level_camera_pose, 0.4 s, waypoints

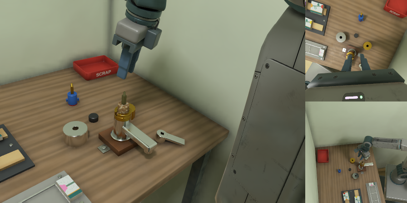R -27 272 536, -18 98 8, 38 -1 93, 25. Camera 452, 6 54 84, 99 -12 0
R493568384482598508538499593025

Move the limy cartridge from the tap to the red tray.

R493576377483597518572500570025
